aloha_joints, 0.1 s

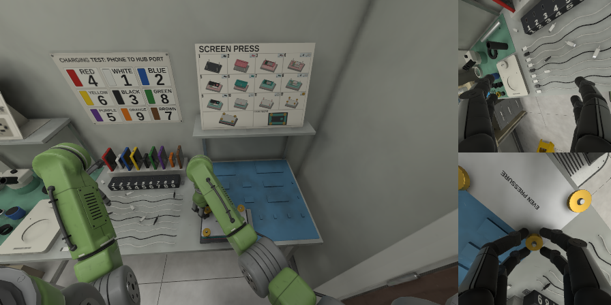R joints -38 12 47 54 62 -150 -40, 471 108 69, 0 0 -100, -77 64 0, 16, tips 19 -16 146, 18 16 147, -18 16 147, -18 -16 147. L joints 33 -29 96 63 116 130 163, 417 505 223, 19 47 -86, -26 -82 -50, 126, tips 18 74 147, 18 -74 146, -18 -74 146, -18 74 147. Torso joints 664. Base. Camera 116 5 717, 74 3 -68, 4 -100 0
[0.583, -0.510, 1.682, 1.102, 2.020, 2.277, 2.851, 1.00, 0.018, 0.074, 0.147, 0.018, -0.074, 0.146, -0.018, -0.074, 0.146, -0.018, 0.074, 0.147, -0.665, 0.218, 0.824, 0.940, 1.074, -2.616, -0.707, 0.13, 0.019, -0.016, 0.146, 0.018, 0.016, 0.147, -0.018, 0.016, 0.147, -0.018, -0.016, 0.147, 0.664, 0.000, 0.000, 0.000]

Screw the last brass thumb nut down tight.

[0.583, -0.511, 1.682, 1.102, 2.020, 2.277, 2.850, 1.00, 0.018, 0.074, 0.147, 0.018, -0.074, 0.146, -0.018, -0.074, 0.147, -0.018, 0.074, 0.147, -0.665, 0.217, 0.825, 0.940, 1.074, -2.616, -0.705, 0.03, 0.019, -0.014, 0.146, 0.018, 0.005, 0.143, -0.018, 0.014, 0.146, -0.018, -0.005, 0.143, 0.664, 0.000, 0.000, 0.000]
